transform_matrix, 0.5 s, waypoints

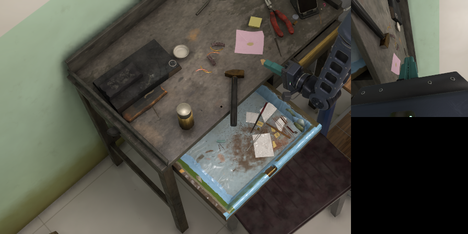R 427 425 114, 99 12 -12, 11 5 99, 0. Camera -270 1259 1811, 40 -25 -88, -67 -73 -10
matrix: -0.129 0.111 0.985 0.427 0.991 0.052 0.124 0.425 -0.038 0.992 -0.116 0.114; gripper: 0.000

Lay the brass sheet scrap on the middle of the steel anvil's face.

matrix: -0.417 0.308 0.855 0.447 0.906 0.213 0.365 0.515 -0.070 0.927 -0.368 0.168
